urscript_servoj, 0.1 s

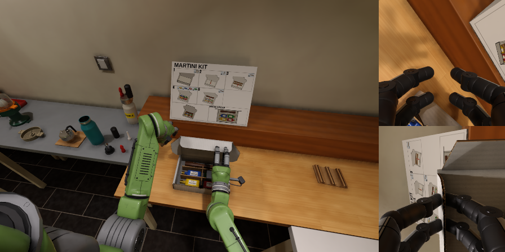R joints -34 -28 22 101 79 38 78, 536 -57 1061, 100 1 8, 8 0 -100, 0, tips 18 -5 145, 18 7 146, -18 7 146, -18 -5 145. L joints -2 -22 71 72 146 104 -68, 591 188 1054, 58 0 -82, 65 -60 46, 20, tips 18 18 146, 18 -18 147, -18 -18 146, -18 18 146. Torso joints 783. Base. Camera 110 13 1631, 69 11 -72, 15 -99 0
servoj([-0.5894, -0.4903, 0.3891, 1.7595, 1.3825, 0.6686, 1.3638]) # right
rq_move(255) # right
set_thumb([0.018, -0.005, 0.145]) # right
set_index([0.018, 0.007, 0.146]) # right
set_middle([-0.018, 0.007, 0.146]) # right
set_ring([-0.018, -0.005, 0.145]) # right
servoj([-0.0298, -0.3886, 1.2455, 1.2629, 2.5499, 1.8211, -1.1905]) # left
rq_move(215) # left
set_thumb([0.018, 0.018, 0.146]) # left
set_index([0.018, -0.018, 0.147]) # left
set_middle([-0.018, -0.018, 0.146]) # left
set_ring([-0.018, 0.018, 0.146]) # left
set_torso([0.783])
set_base([0.000, 0.000, 0.0000])

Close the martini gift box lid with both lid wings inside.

servoj([-0.5843, -0.4975, 0.4021, 1.7539, 1.4187, 0.6634, 1.3379]) # right
set_thumb([0.018, 0.017, 0.132]) # right
set_index([0.018, -0.024, 0.125]) # right
set_middle([-0.018, -0.024, 0.126]) # right
set_ring([-0.018, 0.026, 0.124]) # right
servoj([-0.0301, -0.3863, 1.2450, 1.2607, 2.5498, 1.8212, -1.1904]) # left
rq_move(214) # left
set_thumb([0.018, 0.018, 0.147]) # left
set_ring([-0.018, 0.018, 0.147]) # left
set_base([0.000, 0.000, -0.0001])
